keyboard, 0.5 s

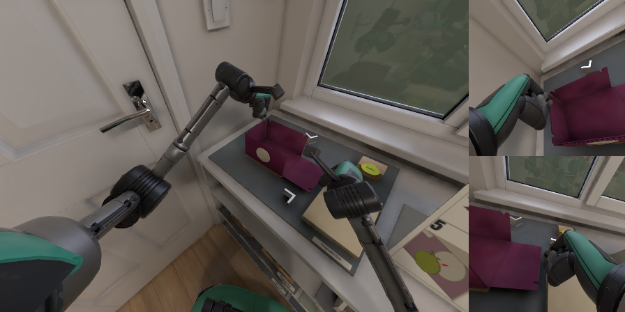R 247 400 282, -7 88 46, 85 -19 49, 0, tips 21 44 80, 18 48 124, 6 44 74, -10 40 66, -22 39 60. L 80 306 474, 11 98 13, -55 17 -81, 0, tips 21 -44 80, 17 -48 125, 6 -44 75, -10 -40 66, -22 -39 60. Base. Camera 457, -5 72 69, 100 6 0

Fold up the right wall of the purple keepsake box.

R> d4 f10 s2 k2 e10 j1 L> d7 f4 s7 i5 e19 j7
